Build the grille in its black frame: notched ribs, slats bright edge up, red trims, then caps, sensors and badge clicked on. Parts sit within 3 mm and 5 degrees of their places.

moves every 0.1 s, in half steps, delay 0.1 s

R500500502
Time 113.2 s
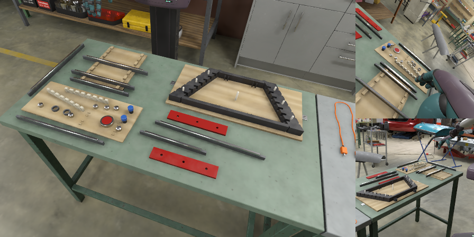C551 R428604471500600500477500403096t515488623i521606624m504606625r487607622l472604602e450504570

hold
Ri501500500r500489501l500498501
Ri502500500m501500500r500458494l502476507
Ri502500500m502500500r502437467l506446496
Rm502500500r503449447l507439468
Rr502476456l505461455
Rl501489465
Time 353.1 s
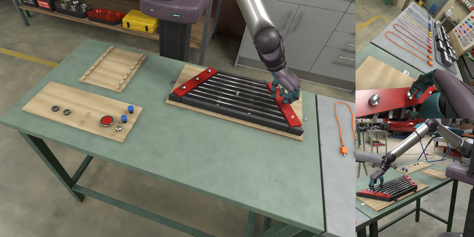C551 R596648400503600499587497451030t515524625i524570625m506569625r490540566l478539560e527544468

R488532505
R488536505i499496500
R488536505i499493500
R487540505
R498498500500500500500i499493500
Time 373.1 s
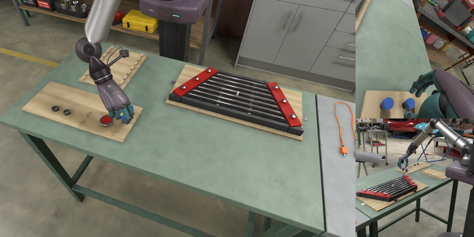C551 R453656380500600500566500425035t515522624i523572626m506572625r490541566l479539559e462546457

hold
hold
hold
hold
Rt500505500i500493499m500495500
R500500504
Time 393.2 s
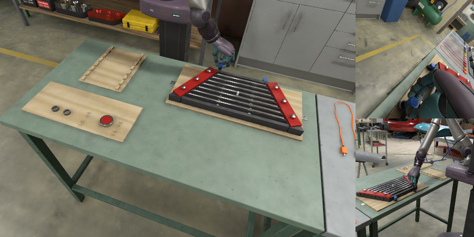C551 R547651451501600500600499493012t515533624i524559625m507560625r490543556l478542551e492520476

R498514504
R498512502
R498514502
R498514502
R498514502
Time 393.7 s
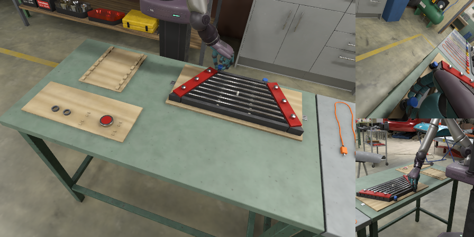C551 R546654451500600501600500493012t515533624i524559625m507560625r490543556l478542551e492522473

R498514502
R498514502t502522492i498489496
R498514504
R498514502
R498514502m499488495
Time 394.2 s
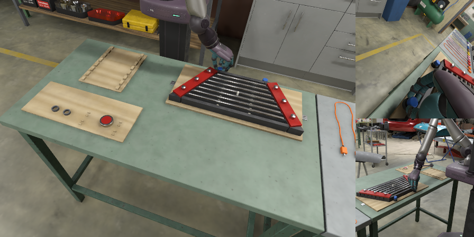C551 R547657451500600500600500494012t515533624i524559625m507560625r490543556l478542551e492524471

R498516502t503525491i497489496m499487494
R498520502t503526490i497488496
R500500502500500500500
R498498500
hold
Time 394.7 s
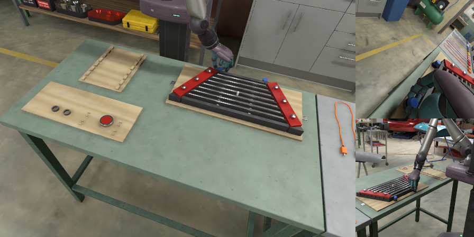C551 R547657451500600500600500494012t515532624i524559625m506560625r490543556l478542551e492524470

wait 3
R498500502t502525491
Rt501512497i499494498m500494498
Rt500499500i500501500m500501500
R496500502t500498500i500502500m500502500
Rt500496500i500504500m500504500
Rt500495500i500507500m500506500r500499502l500499501
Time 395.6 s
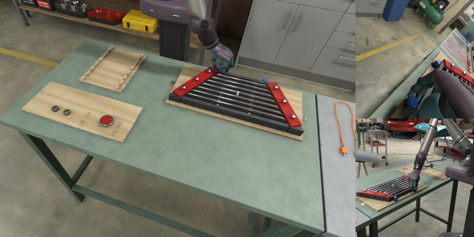C551 R547657451500600500600500494017t515530625i524562626m506562625r490543556l478542551e491524470

Ri500507499m500506500r500499504l500499503
Rt499496500i500504500r500497505l501497504
Ri500501500m500501500r500499506l501499505
R500484502t499497499i500499500
R500460502i500499500m500499500r500500504l500500503
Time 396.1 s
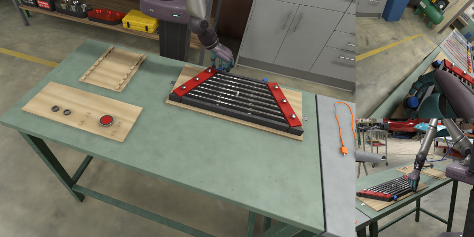C551 R547657451500600500600500493027t516526624i524568625m506568625r490541563l479539557e491524471

R487432493498506500500t498498500
R468414483498512500500r500500502l500500502
R440420466500522500500t500502500
R414438451500532500500t501503500
R395462439502540500500
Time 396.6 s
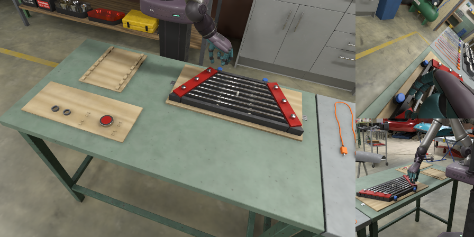C551 R539642446500600500598500483026t515526624i524567625m506567625r490541566l479539559e490514484

R386480432500544500500
R384492428500544500500
R384496428500546500500
R382498428500546500500
R382498428500546500500
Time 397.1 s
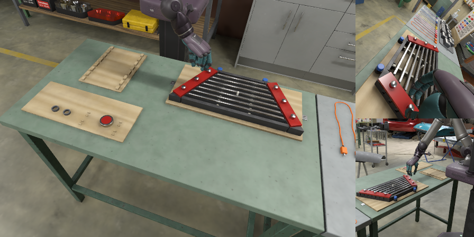C551 R516640430500600500588500453025t515527624i524567625m506567625r490541566l479539559e484513485

R380498428498544502500
R382498428498544502500
R382498430498546502500e468514481
R382498430500546500500
R380498428500546500500
